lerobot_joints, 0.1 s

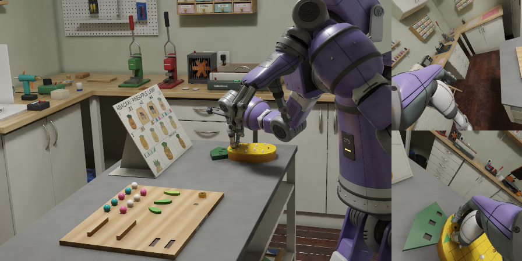R joints 1 39 73 69 -9 -82 57, 15 -776 911, 0 -1 -100, -63 -77 0, 16, tips 14 31 124, 23 63 125, 6 61 124, -10 41 58. L joints 89 52 -34 119 70 -113 48, 427 235 1281, 0 0 -100, -100 0 0, 96, tips 15 12 123, 21 -106 124, 4 -106 125, -13 -107 122. Torso joints 520. Base. Camera 954 1235 1569, -35 -90 -26, -93 37 -4
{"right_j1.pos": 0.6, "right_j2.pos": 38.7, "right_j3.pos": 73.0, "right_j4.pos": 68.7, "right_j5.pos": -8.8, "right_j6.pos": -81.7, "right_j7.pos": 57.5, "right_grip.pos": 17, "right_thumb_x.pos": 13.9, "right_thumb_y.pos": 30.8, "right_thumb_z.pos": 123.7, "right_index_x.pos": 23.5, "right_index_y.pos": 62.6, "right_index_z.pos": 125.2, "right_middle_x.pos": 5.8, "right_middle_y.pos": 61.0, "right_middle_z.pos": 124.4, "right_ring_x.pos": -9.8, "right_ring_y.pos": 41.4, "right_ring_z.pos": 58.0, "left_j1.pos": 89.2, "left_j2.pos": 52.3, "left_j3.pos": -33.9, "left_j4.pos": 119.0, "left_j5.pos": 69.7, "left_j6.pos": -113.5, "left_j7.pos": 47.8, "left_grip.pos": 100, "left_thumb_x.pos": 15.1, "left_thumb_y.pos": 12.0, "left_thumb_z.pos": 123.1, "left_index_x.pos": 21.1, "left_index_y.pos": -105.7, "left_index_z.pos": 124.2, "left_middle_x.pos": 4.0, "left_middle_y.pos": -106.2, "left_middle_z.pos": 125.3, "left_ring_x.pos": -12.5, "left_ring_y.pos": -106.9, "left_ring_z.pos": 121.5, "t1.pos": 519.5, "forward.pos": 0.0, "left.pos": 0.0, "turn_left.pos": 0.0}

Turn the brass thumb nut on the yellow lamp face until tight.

{"right_j1.pos": 11.4, "right_j2.pos": 46.8, "right_j3.pos": 69.0, "right_j4.pos": 52.5, "right_j5.pos": -20.9, "right_j6.pos": -90.2, "right_j7.pos": 78.5, "right_grip.pos": 1, "right_thumb_x.pos": 17.9, "right_thumb_y.pos": 50.8, "right_thumb_z.pos": 116.7, "right_index_x.pos": 21.4, "right_index_y.pos": 50.5, "right_index_z.pos": 121.2, "right_middle_x.pos": 5.8, "right_middle_y.pos": 54.0, "right_middle_z.pos": 121.4, "right_ring_x.pos": -9.8, "right_ring_y.pos": 41.9, "right_ring_z.pos": 56.8, "left_j1.pos": 89.3, "left_j2.pos": 52.2, "left_j3.pos": -33.9, "left_j4.pos": 119.0, "left_j5.pos": 69.7, "left_j6.pos": -113.5, "left_j7.pos": 47.9, "left_grip.pos": 100, "left_thumb_x.pos": 15.1, "left_thumb_y.pos": 12.0, "left_thumb_z.pos": 123.1, "left_index_x.pos": 21.1, "left_index_y.pos": -105.7, "left_index_z.pos": 124.2, "left_middle_x.pos": 4.0, "left_middle_y.pos": -106.2, "left_middle_z.pos": 125.3, "left_ring_x.pos": -12.5, "left_ring_y.pos": -106.9, "left_ring_z.pos": 121.5, "t1.pos": 519.5, "forward.pos": -0.1, "left.pos": -0.3, "turn_left.pos": 0.0}
